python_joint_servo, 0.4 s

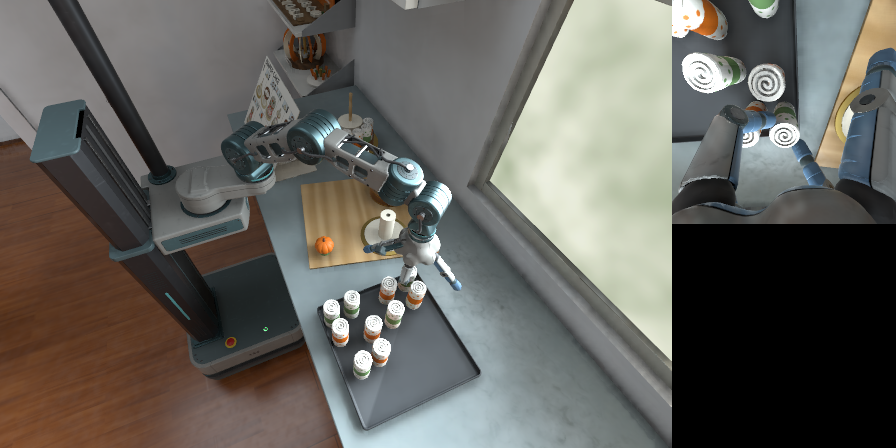R joints 11 45 54 54 0 73 -96, 518 -454 915, 0 0 -100, 76 65 0, 39, tips 0 -28 158, 123 0 139, 0 30 158, -122 0 140. Torso joints 590. Base. Camera 177 -813 1683, 22 59 -78, 93 -37 -2
arm.servo_j([0.184, 0.778, 0.937, 0.937, 0.005, 1.270, -1.671])
arm.gripper.move(0.039)
arm.move_thumb(0.000, -0.028, 0.158)
arm.move_index(0.123, 0.000, 0.139)
arm.move_middle(0.000, 0.030, 0.158)
arm.move_ring(-0.122, 0.000, 0.140)
torso.move(0.590)
base.move(0.000, 0.000, 0.000)

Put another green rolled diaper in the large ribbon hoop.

arm.servo_j([0.197, 0.762, 0.908, 0.925, 0.007, 1.310, -1.668])
arm.gripper.move(0.024)
arm.move_thumb(0.000, -0.026, 0.158)
arm.move_index(0.122, 0.000, 0.140)
arm.move_middle(0.000, 0.026, 0.156)
arm.move_ring(-0.121, 0.000, 0.141)
